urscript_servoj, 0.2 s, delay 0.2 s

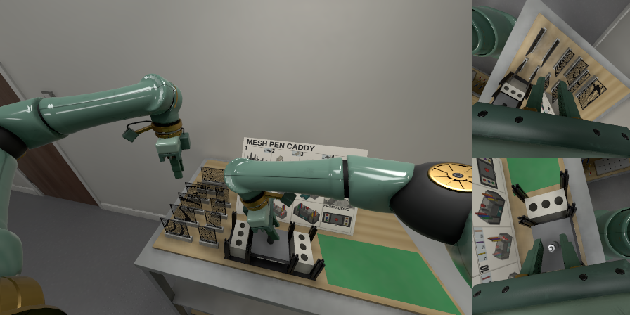R joints 105 -14 -111 75 138 -121 27, 427 36 130, 9 -46 -88, -98 -18 0, 29. L joints 120 68 -100 114 144 -119 31, 416 333 257, -1 0 -100, 83 56 -1, 23. Torso joints 334. Base. Camera 149 36 549, 76 33 -56, 39 -92 0
servoj([1.8312, -0.2481, -1.9338, 1.3102, 2.4090, -2.1073, 0.4756]) # right
rq_move(188) # right
servoj([2.0996, 1.1811, -1.7525, 1.9890, 2.5060, -2.0853, 0.5371]) # left
rq_move(202) # left
set_torso([0.334])
set_base([0.000, 0.000, 0.0000])

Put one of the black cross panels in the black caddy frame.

servoj([1.9889, 0.0374, -1.8961, 1.6009, 2.4873, -2.0406, 0.6334]) # right
servoj([1.9320, 1.3384, -1.7276, 2.2197, 2.2936, -1.9501, 0.2647]) # left
set_torso([0.330])
set_base([0.000, 0.000, -0.0002])
